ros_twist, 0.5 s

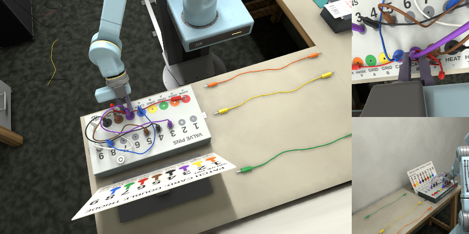R 482 -399 106, 58 1 -81, 0 -100 -1, 13. Camera 871 -313 780, -42 7 -91, 30 95 -7

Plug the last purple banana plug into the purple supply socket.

twist: {linear: {x: -0.002, y: -0.001, z: -0.002}, angular: {x: 0.00, y: 0.00, z: 0.00}}
gripper: {position: 0.000}
